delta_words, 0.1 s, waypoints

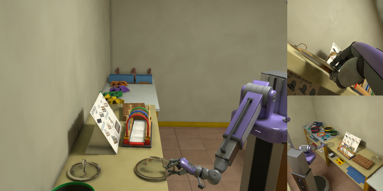R 155 802 1273, -82 49 28, -47 -87 16, 7, tips 16 43 119, 23 64 122, 6 64 121, -8 30 73, -16 31 64. Base. Camera 1659, 1 29 96, 100 -2 0

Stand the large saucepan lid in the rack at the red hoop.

R left 8 up 41 away 3 tipright 1 close 7t502516492i498488497m500491497r500499496l500499496 B500501500
